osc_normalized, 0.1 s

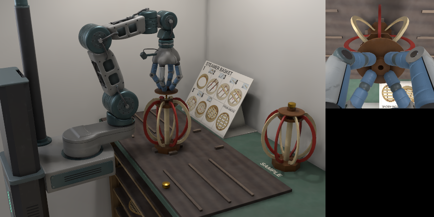R 428 -3 294, -1 0 -100, 76 64 0, 27, tips 0 -22 157, 24 0 157, 0 24 157, -22 0 157. Base. Camera -318 -1316 753, 46 82 -35, 87 -49 -2

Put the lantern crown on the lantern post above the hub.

[-0.001, -0.005, -0.008, -0.003, -0.006, 0.000, 0.84, 0.000, 0.000, 0.000, 0.000, 0.000, 0.000, 0.000, 0.000, 0.000, 0.000, 0.000, 0.000, 0.000, 0.000, 0.000]
